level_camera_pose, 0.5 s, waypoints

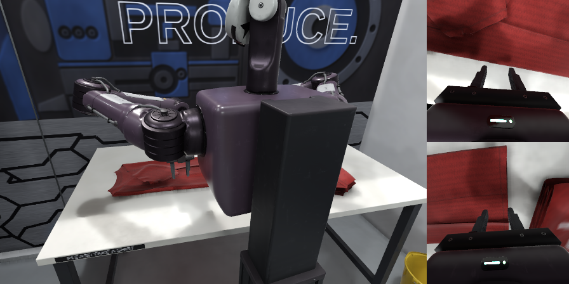R 191 529 1048, 0 100 0, 98 0 20, 44. L -134 523 838, 0 100 0, 95 0 31, 48. Base. Camera 1400, 0 41 91, 100 -1 0
R548632512500600500598500520044 L467631459500600500595500531048 B500500500

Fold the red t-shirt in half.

R547632508500600500599500515044 L467631460 B501467530
